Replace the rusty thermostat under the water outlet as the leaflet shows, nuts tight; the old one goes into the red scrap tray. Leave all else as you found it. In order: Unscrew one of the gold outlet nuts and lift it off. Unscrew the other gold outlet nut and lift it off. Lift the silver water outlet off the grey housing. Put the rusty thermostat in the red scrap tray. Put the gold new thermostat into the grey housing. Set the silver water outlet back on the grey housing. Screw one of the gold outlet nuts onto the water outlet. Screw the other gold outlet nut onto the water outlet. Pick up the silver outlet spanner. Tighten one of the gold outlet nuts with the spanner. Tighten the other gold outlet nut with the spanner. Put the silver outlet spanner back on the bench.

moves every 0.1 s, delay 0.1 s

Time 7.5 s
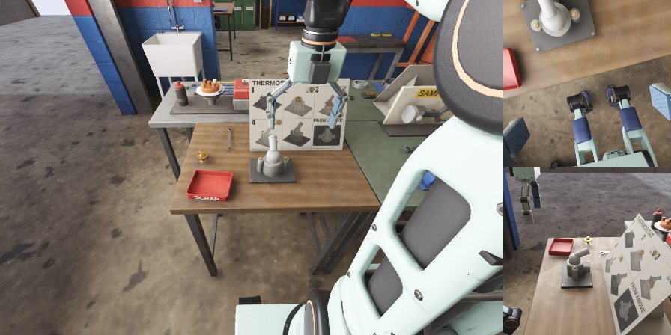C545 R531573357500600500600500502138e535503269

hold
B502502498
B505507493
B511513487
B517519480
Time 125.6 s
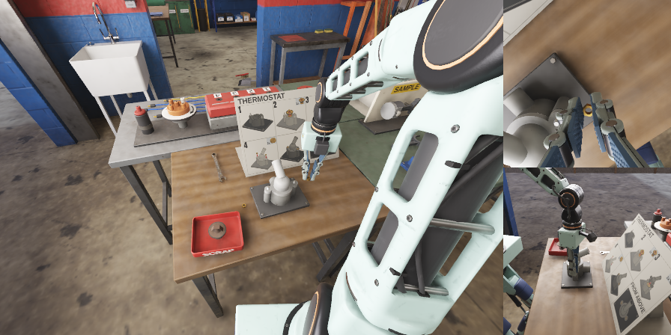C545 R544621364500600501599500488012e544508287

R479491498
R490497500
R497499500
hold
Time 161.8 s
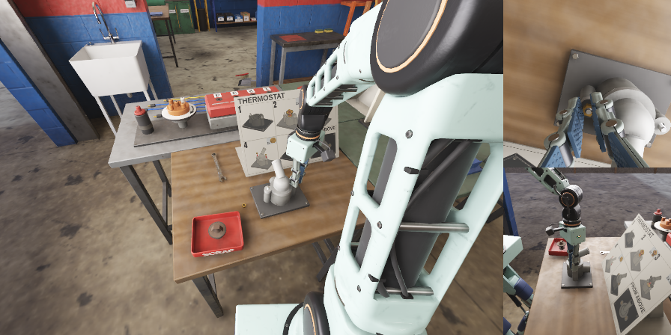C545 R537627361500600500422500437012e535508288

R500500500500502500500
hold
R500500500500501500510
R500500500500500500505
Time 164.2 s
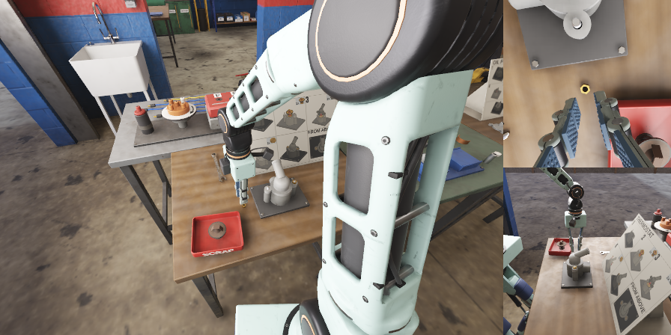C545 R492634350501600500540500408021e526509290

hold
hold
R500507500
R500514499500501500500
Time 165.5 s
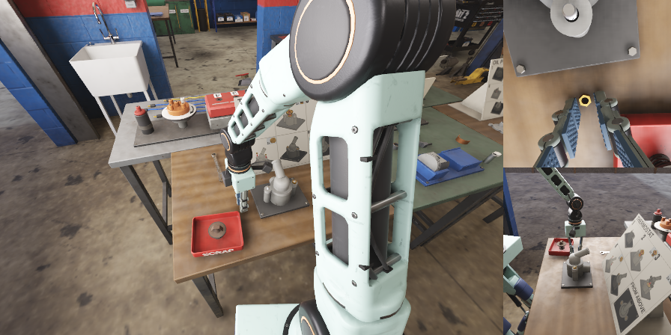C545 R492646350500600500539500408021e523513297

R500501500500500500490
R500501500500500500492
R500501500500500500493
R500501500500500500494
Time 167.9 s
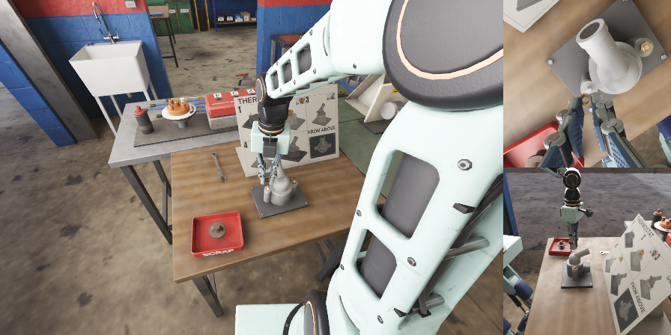C545 R512617354500600500599500488012e534506280

R504514499
R503517499
R501516500
R500512500
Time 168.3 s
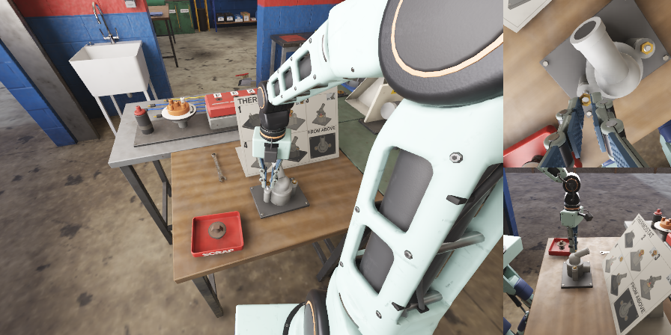C545 R513624353500600500599500488012e535506283

R500508500e504501505
R500504500
R500502500
hold
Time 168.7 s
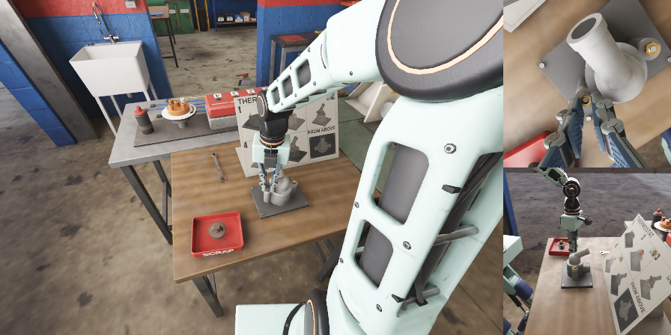C545 R513626354500600500599500488012e535507284

hold
R499502500500521500500
R498502501500543500500
R497502501500551500500
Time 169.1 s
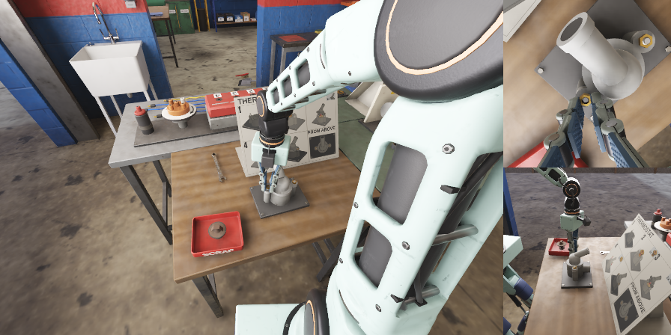C545 R513626354500600500591500458012e535507284

R498502502500551500500
R498502502500551500500
R499502502501552500500
R499502503501552500500
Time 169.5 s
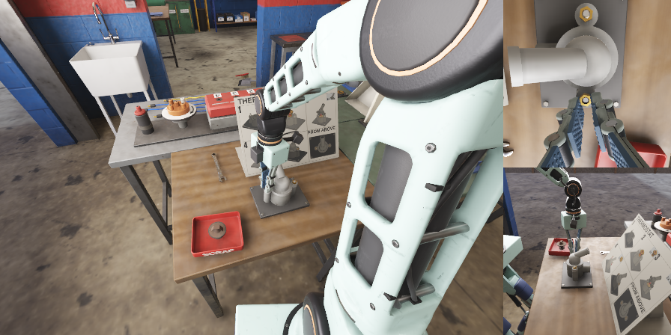C545 R512626355500600500527500404012e532507285

R500502503500552500500
R501502503500551500500
R501502502501551500500
R502502502501548500500
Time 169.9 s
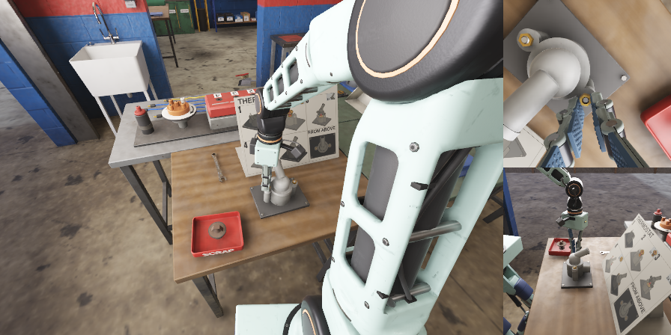C545 R512626356500600500453500412012e530507285

R502502502500541500510
R501502501500525500509
hold
hold
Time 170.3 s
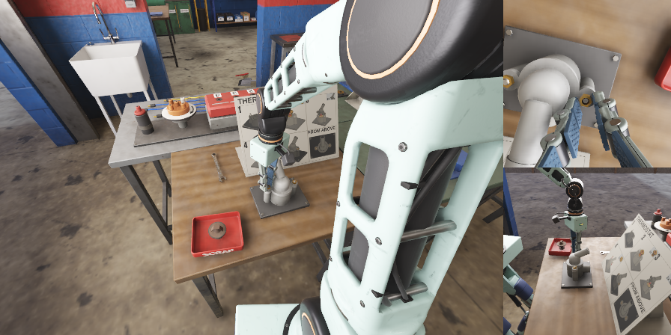C545 R512626356500600500429500430021e530507286

R501500500500496500500
R500500499500475500500
R499500498500453500500
R499499497500444500500
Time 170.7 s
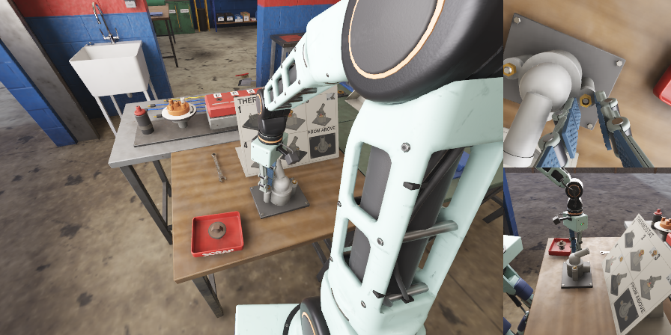C545 R512626356500600500469500405021e530507285

R499499496500442500500
R500500496500441500500e508500499
R501500497499441500500
R502500498499441500500
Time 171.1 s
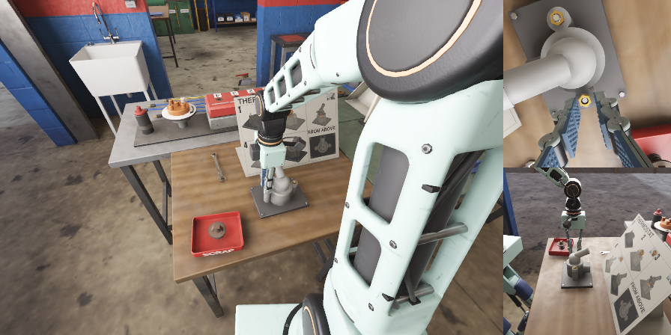C545 R512626354500600500545500411021e533507285

R502500498500443500500
R503500498500446500500
R503500498500454500479
R501500499499472500500
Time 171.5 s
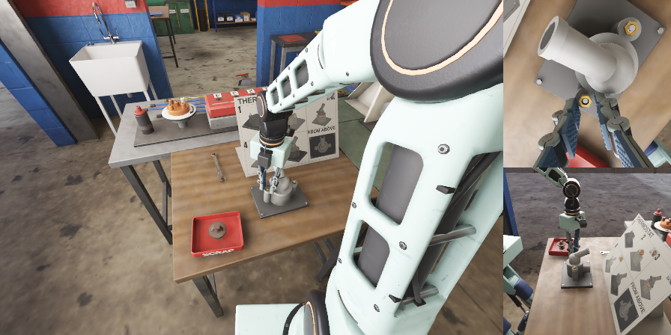C545 R513626353500600500597500475018e535507284

R500500500500490500500
hold
R500500500500500500500
hold
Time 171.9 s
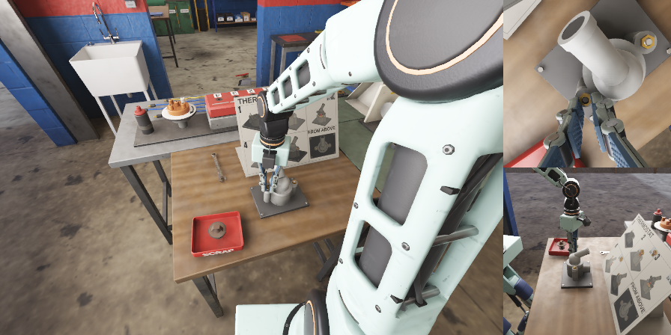C545 R513626353500600500598500479012e535507284

R500500501500504500500
R499500501500525500500
R498500502500547500500
R498500502500557500500
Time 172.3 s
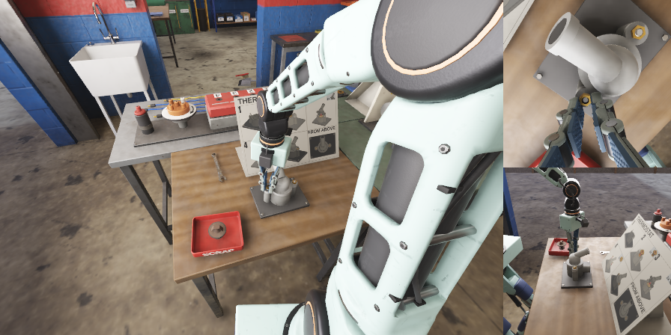C545 R513626354500600500584500445012e534507284

R498500503501559500500
R499500503501559500500
R500500503500559500500
R501500503500558500500
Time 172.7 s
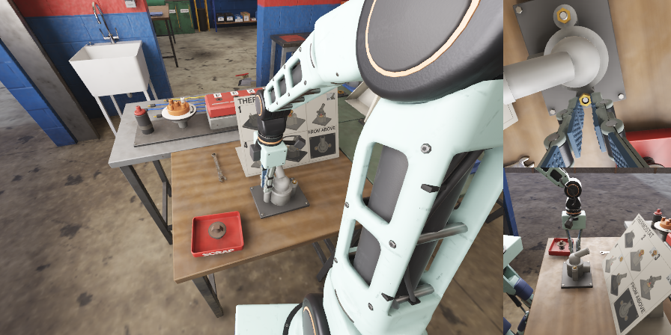C545 R512626355500600500510500401012e532507285

R502500503500559499500
R502500502500555499500
R502500502500547499510
R502500501500528500509
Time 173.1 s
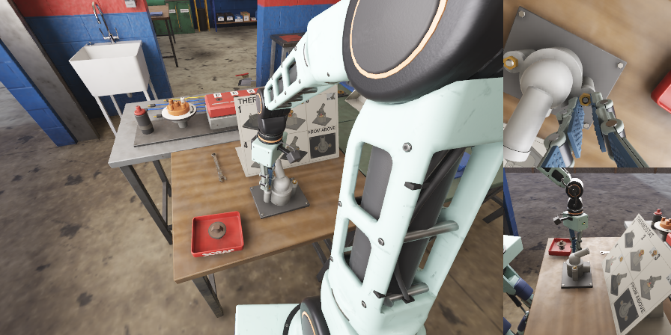C545 R512626356500600500431500428019e530507286

hold
hold
R501501499500495499500
R500501498500475499500
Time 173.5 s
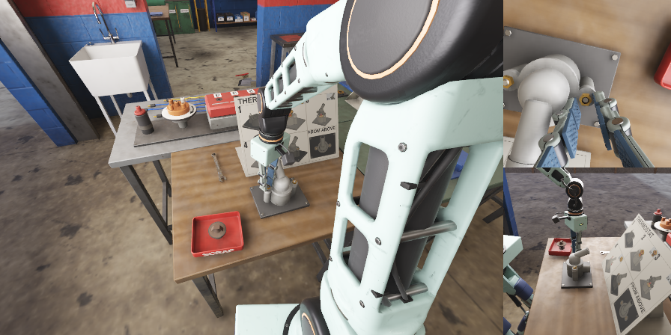C545 R513626356500600500431500428021e530507285

R499500497500453500500
R499500497500443500500e508499499
R499500497500442500500
R500500497499441500500
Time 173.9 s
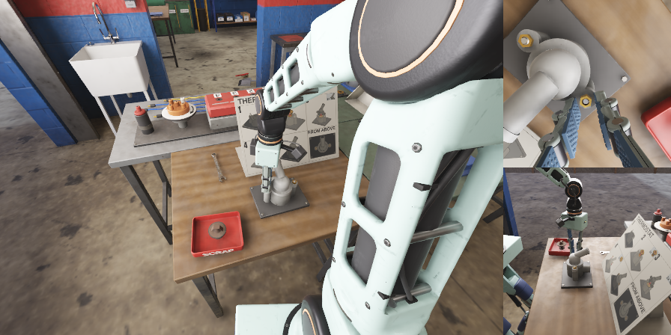C545 R512626355500600500512500401021e532507285

R500500496499440500500
R502500497500440501500
R502500498500442501500
R502500498500446500500
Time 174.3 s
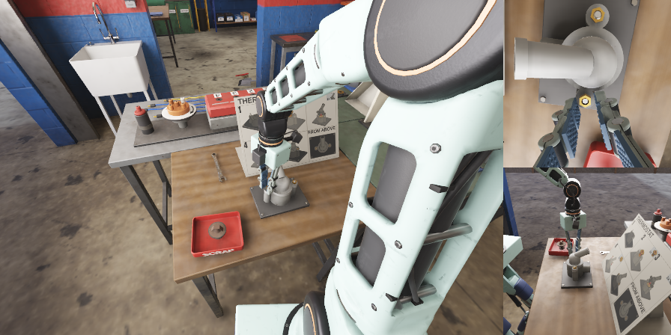C545 R513626354500600500585500447021e534507284

R502500499500454500479
R502500499500473500500
R501500500499490500500
hold
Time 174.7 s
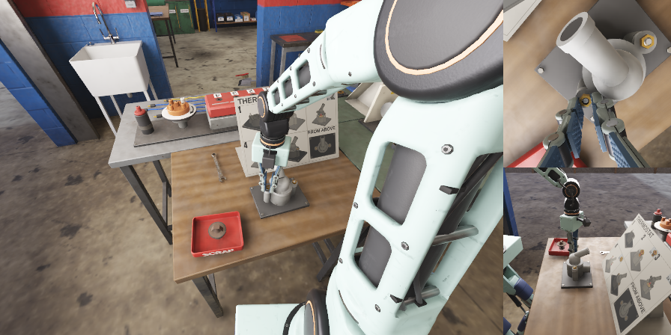C545 R513626353500600500598500479012e535507284

R500500500
hold
R500500500500505500500
R499500500500525500500
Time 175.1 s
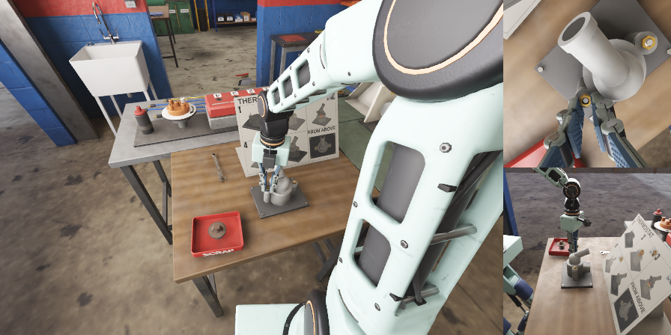C545 R513626353500600500597500476012e535507284

R498500501500547499500
R498500502500557499500
R498500502501559500500
R499500503501559500500
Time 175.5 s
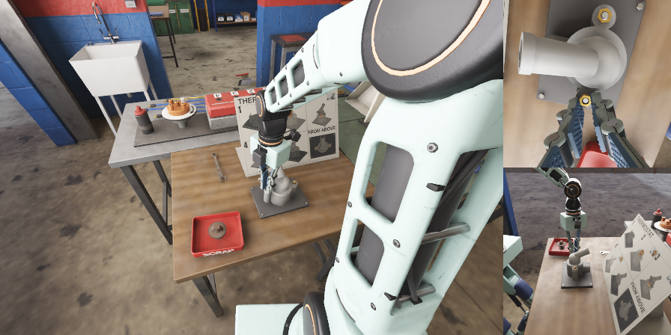C545 R512626354500600500552500414012e533507285

R500500503500558500500
R501500503500559500500
R501500503501559500500
R502500503501554499500
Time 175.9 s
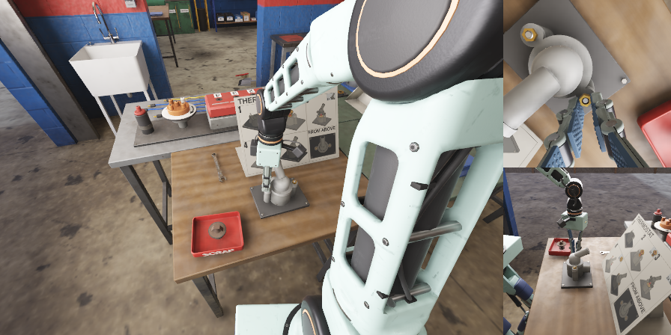C545 R512626356499600500456500410012e530507285

R502500502500546499510
R502500501500528500509
hold
hold
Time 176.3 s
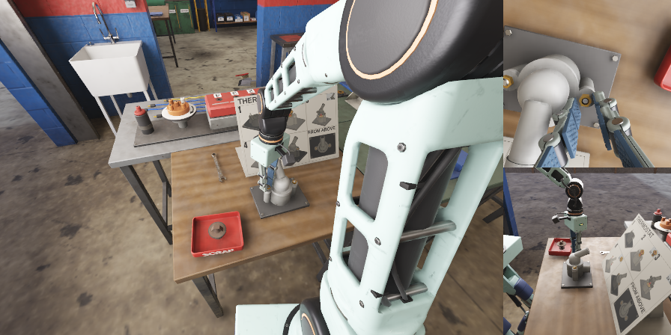C545 R513626356499600500429499430021e529507285

R500500500500496499500
R500500498500475499500e505500501
R499500498500453500500
R499500497500443500500
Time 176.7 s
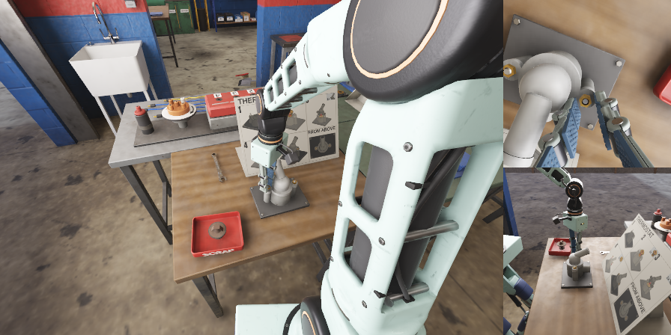C545 R512627356500600500469500405021e531507285

R498500496500441500500
R500500496499442500500
R501500497499441500500
R502500498500441501500
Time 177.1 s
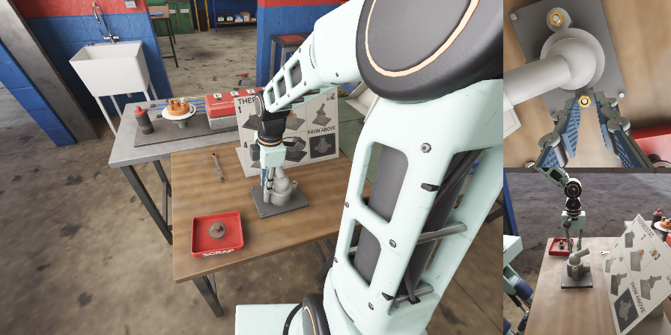C545 R512627354500600500555500417021e533507285

R502500498500443501500
R502500498500447500500
R502500499500453500479
R501500499500472500500
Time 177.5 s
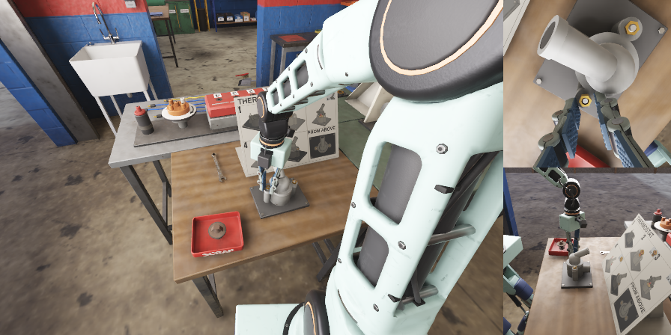C545 R513627353500600500595500470020e535507284

R501500500
hold
hold
hold
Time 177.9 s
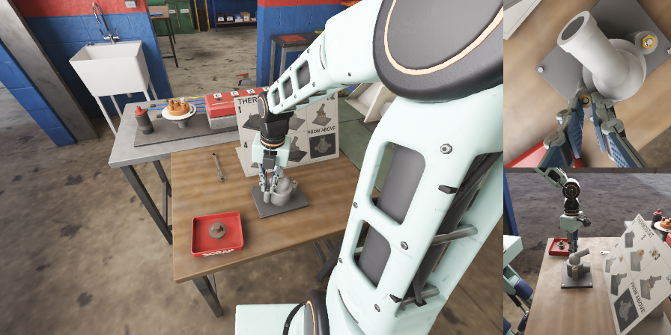C545 R513627353500600500598500479012e535507284

R499500501500525500500
R498500502500549500500
R498500502500557500500
R498500503500559500500
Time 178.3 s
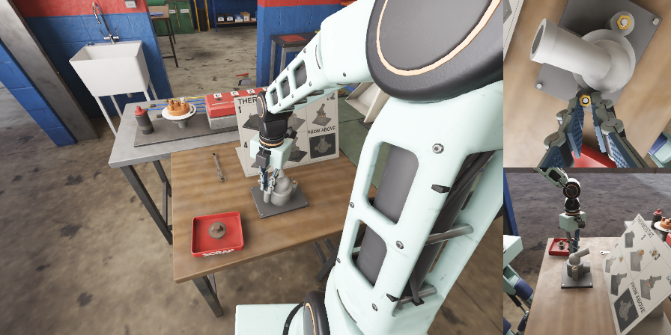C545 R513627354500600500569500428012e533507284

R499500503500559500500
R500500503500560500500
R501500503500559500500
R501500503500558499500
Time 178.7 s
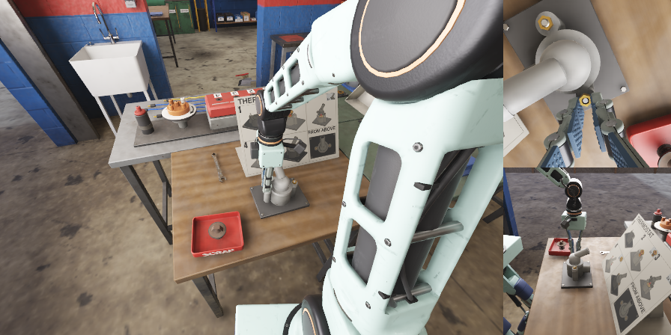C545 R512627356499600500476500403012e531507285

R502500502500554499500e499501501
R502500502501546499510
R502500501501528500509
R501500500500509500500
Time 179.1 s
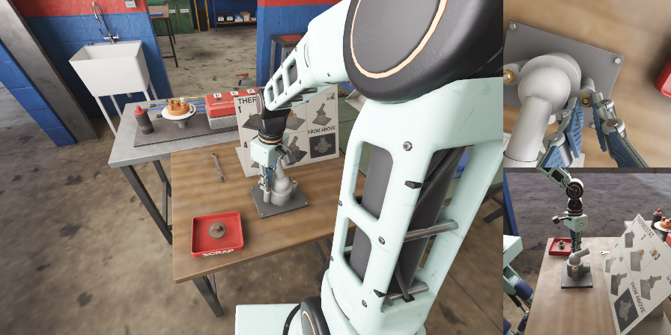C545 R512626356500600500430500429021e530507286

hold
R501500499500496500500
R500500498500475500500
R499500497500453500500
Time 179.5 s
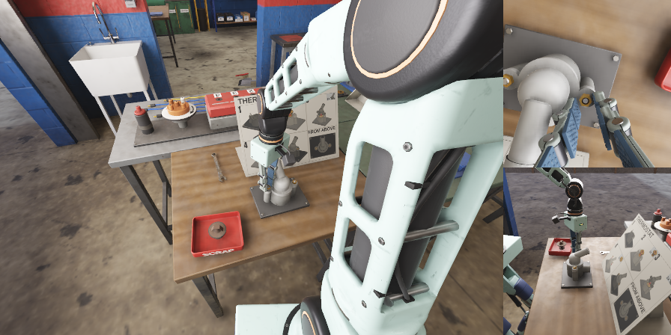C545 R512626356500600500449500414021e530507285

R499500497500443500500
R499500497500442500500
R500500497500441500500
R501500497500440500500
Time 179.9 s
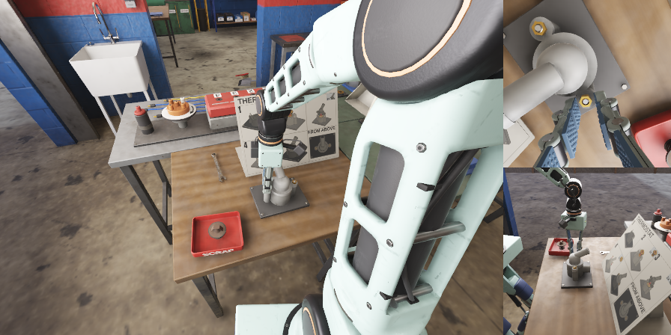C545 R512627355500600500535500406021e532507285

R501500497500441500500
R502500497500442500500
R502500498499445500500
R502500499499453500479
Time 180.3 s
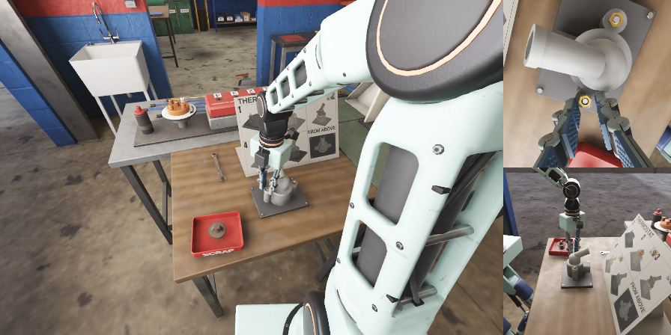C545 R513626354500600500589500455021e534507284

R501500500500472500500
R501500499500491500500
hold
R500500500500504500500
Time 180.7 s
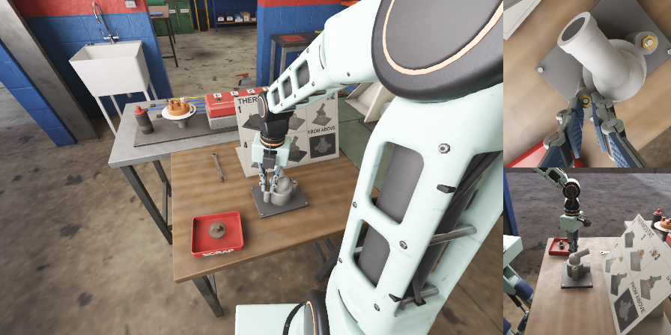C545 R513627353500600500598500478012e535507284

R499500500500525500500
R498500501500547500500
R498500502500557500500
R498500502500559500500
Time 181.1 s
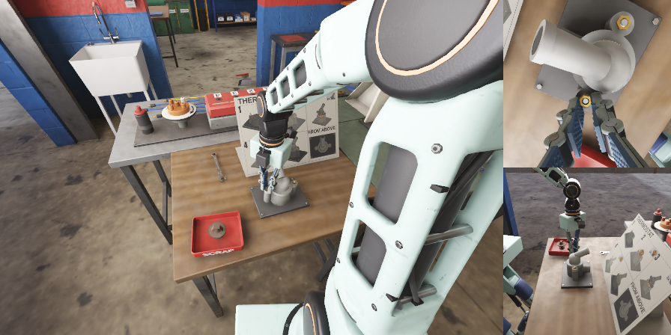C545 R513627354500600500570500428012e533507284

R499500503500559500500
R499500503500559500500e498500502
R500500503501559499500
R501500503501559499500
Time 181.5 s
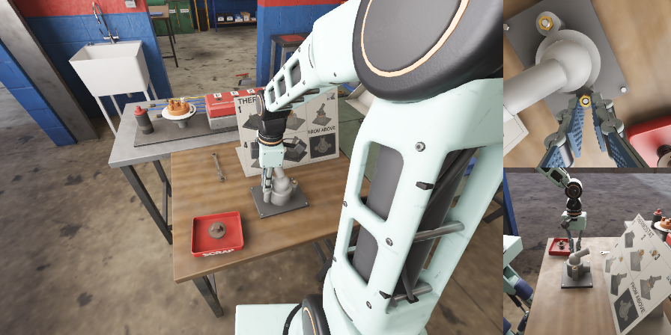C545 R512627355500600500488500401012e531507285

R502500503500555500500
R502500502500547500510
R501500501500527499509
R501500500500510499500
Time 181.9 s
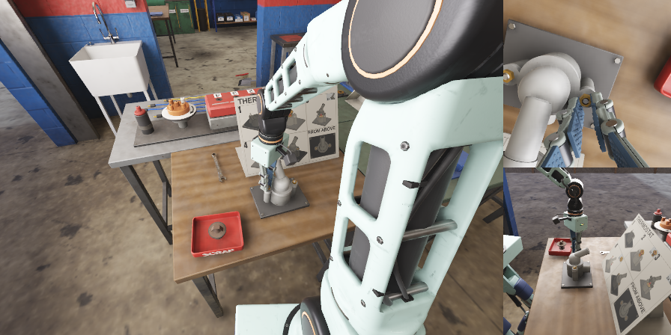C545 R512627356500600500430500429019e530508286

hold
R501500500501496500500
R500500499500475500500
R499500498500453500500
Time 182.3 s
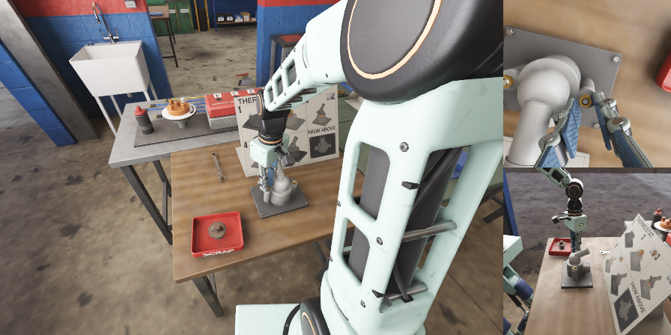C545 R512627356500600500449500414021e530507286

R498500497500442500500
R499500496500441500500
R500500497499441500500
R501500497499441500500
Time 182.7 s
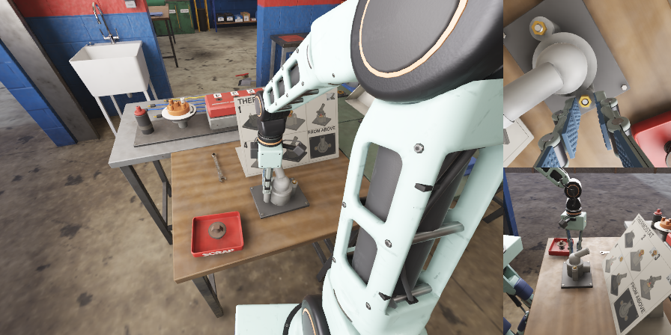C545 R512627355500600500524500403021e532507285

R502500497499441500500
R502500497500442501500
R502500499500446501500e509500499
R502499499500453500479
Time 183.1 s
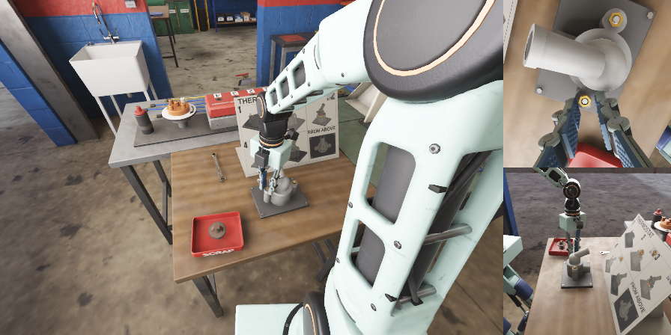C545 R513627354500600500593500463021e535507284

R502500499500473500500
R500500500500491500500
hold
R500500500499504500500
